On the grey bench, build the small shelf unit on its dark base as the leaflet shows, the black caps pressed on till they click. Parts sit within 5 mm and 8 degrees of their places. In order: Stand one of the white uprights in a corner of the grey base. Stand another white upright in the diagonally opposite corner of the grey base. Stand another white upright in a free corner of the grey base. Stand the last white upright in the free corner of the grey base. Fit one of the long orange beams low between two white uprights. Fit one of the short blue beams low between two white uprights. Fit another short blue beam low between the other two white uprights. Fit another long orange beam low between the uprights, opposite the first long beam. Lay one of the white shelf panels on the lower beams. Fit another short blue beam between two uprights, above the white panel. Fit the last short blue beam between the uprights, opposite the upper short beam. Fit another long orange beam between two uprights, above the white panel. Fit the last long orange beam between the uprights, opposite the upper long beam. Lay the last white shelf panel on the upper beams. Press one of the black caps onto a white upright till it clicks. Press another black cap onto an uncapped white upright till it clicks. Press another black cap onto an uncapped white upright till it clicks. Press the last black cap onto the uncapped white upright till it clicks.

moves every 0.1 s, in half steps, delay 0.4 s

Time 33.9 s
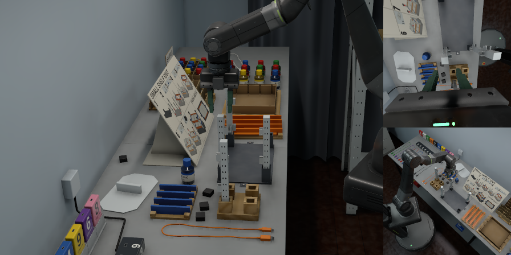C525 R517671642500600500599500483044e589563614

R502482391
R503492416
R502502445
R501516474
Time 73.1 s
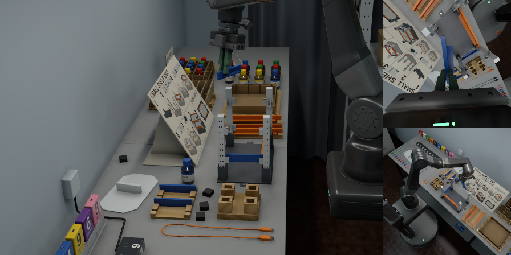C525 R522654686485598485569500428007e585559628

R539504569501564498500
R533542558501556498500
R526578543502542501500
R516606526502526501500
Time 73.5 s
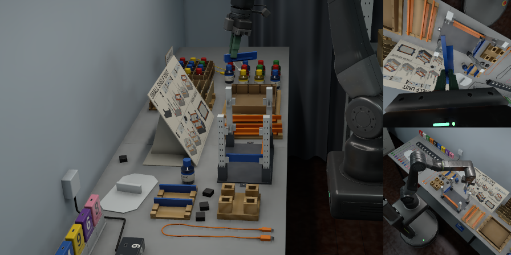C525 R529646699480598493531500405007e590558630

R509622511501514498500
R503628502501506498500
R501628498
R500626497
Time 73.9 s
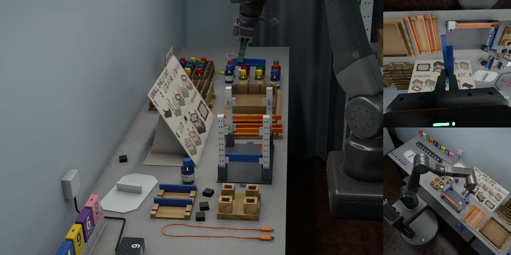C525 R537658713479598502488500401007e590560636

R501620498
R502592497
R502560497
R502526497
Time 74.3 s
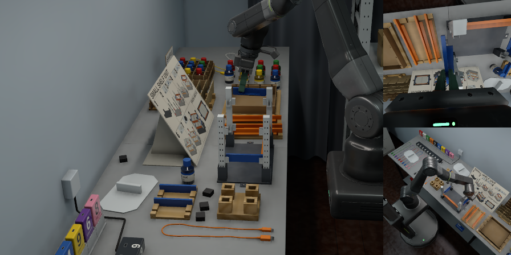C525 R537686714480598503484500401007e582568646

R501506498
hold
hold
hold
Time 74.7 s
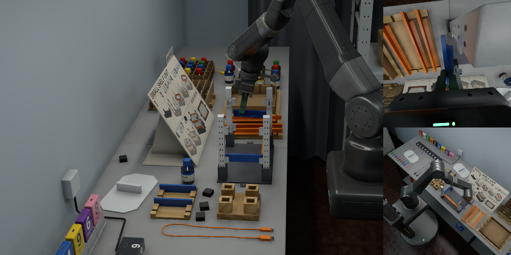C525 R538704714480598504484500401007e575576655

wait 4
R504500488500494500500
R506504482500490500500
R504506481500488500500
R501506481500488500500
R496504485
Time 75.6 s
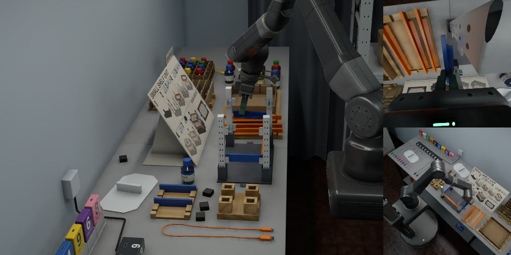C525 R538704714480598504485500401007e574577656

R494500491
R497500490500504500500
R499500487499510502500
R500504486500512500500
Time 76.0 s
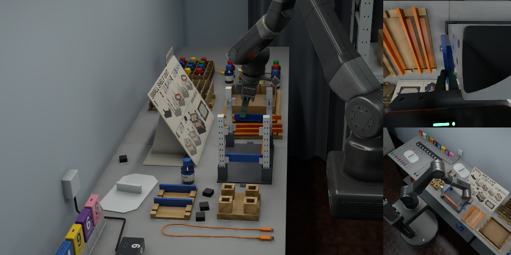C525 R538706710479598502493500400007e574577655

R503508490500512500500
R503518492500508500500
R502524497
R502524497
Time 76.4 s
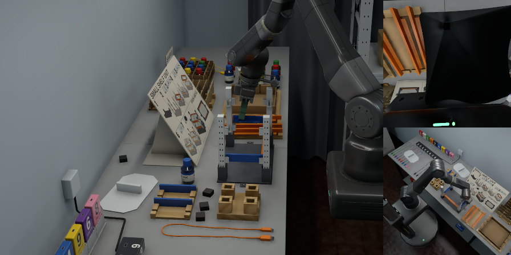C525 R537707709479598502488500401007e573576654

R501518498
hold
R502504497
hold
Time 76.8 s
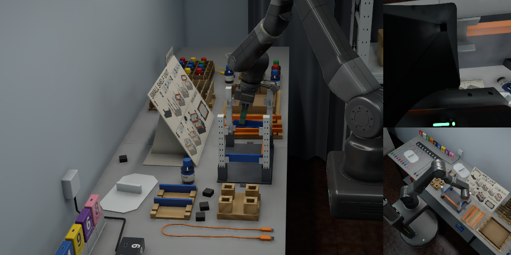C525 R537711708480598503484500401007e572578655

hold
R502502497500500503517
hold
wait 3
R501498498
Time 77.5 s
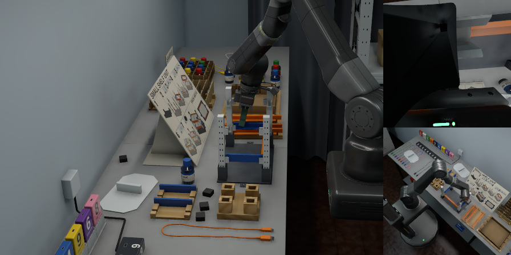C525 R537713708480598503484500401007e570579656

R501486498
R501468498
R501436498
R501402498
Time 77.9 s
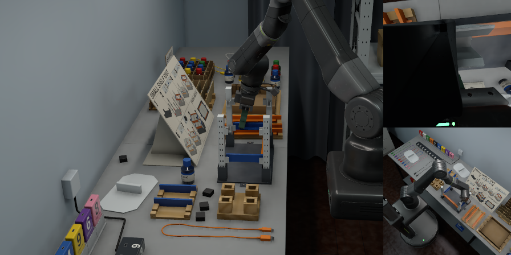C525 R537713708480598503484500401024e570579656

R503380500500498500500
R503374502
R507392510500498500504
R513424524
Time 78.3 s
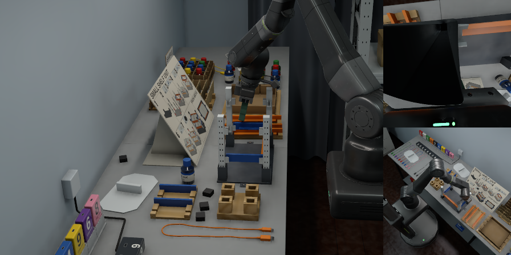C525 R537703708479598503484500401024e573576653

R519472543
R524522559500498500500
R527564566
R528592564500498500500
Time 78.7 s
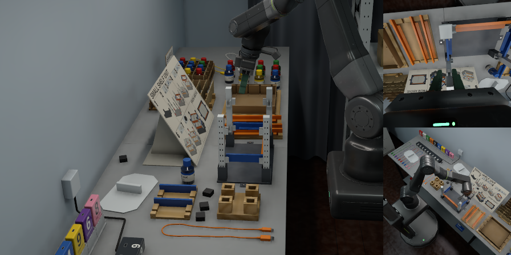C525 R538681709479598503485500401024e583565643

R527606559500498500500
R526608557
R523602553502498501500
R522596548502496501500
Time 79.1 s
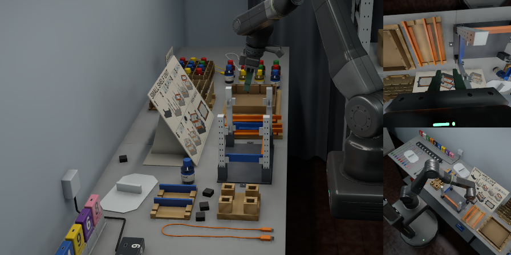C525 R543686722479598503487500401028e583569651

R518578533
R508556513
R502530501
hold
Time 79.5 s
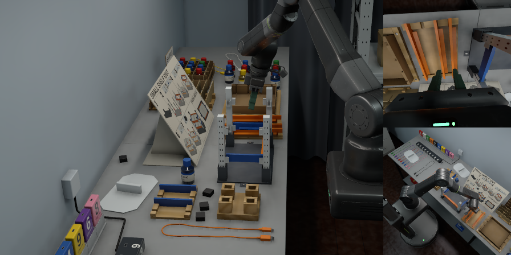C525 R548710735479598502488499401028e579584668

R501500498
hold
hold
hold
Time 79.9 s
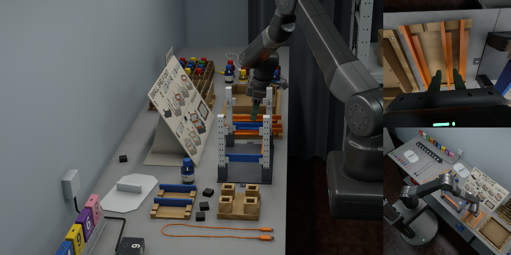C525 R550721738479598502489500401028e577593676

hold
hold
R501496496
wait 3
R502514497
R502530497500500497500
R504538498
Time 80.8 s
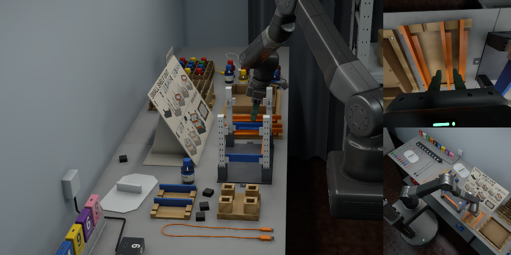C525 R550720738479598502489500401028e577593676

R501534498500500500472
R501522498
R501508498
hold
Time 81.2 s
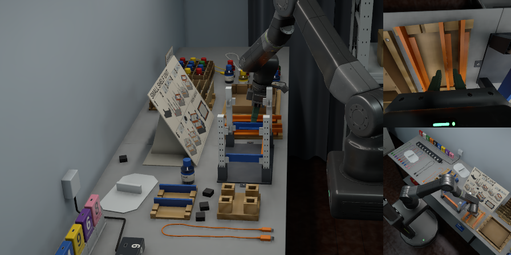C525 R550725738480598502489500401028e576595678

hold
hold
hold
hold
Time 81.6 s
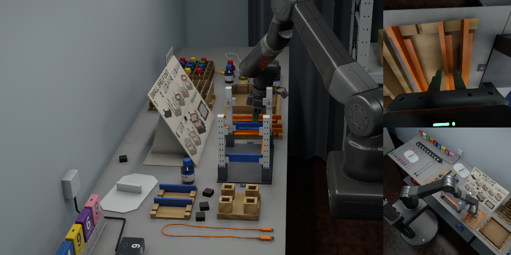C525 R550729738480598502489500401017e575599680

hold
R502486497
R502472497
R501450498
R500430497
R495402497500498500500
R487384494500494500500
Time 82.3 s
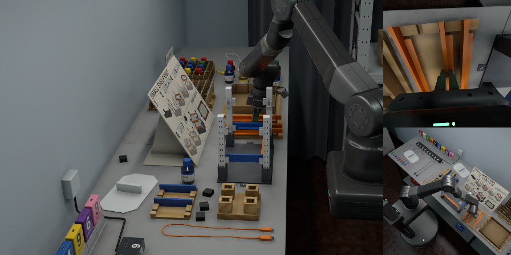C525 R550728738480598502489500401007e576598679

R468384490500484500500
R450398484500474500500
R432414479500466500500
R422426474500460500500
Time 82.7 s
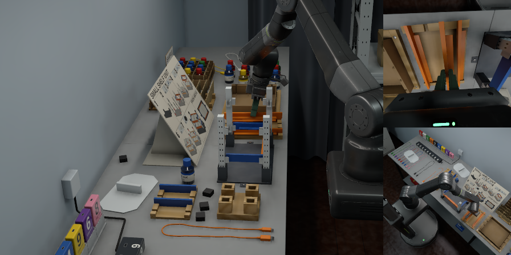C525 R549714738480598502490500401007e578589673

R415440471500456500500
R414448469500454500500
R420450461499450502500
R429448452499448502500
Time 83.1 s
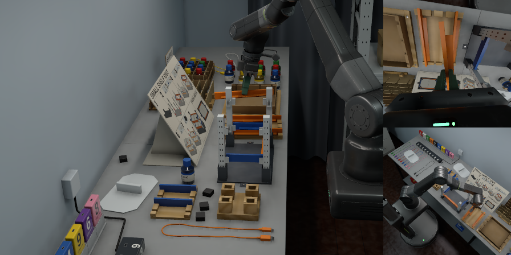C525 R539692735480598498507500400007e578581664

R445446439499448502500
R459446429500448500500
R476446419500448500500
R491448413500450500500
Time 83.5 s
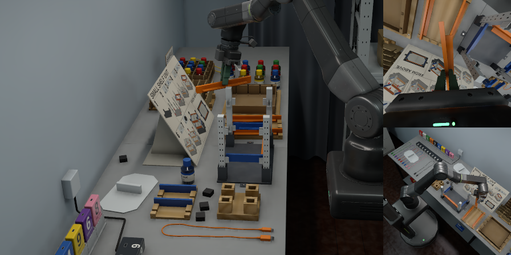C525 R521680728482598491542500409007e571581659

R504452407499450502500
R514460404499452502500
R518482405498454499500
R519508411498458499500
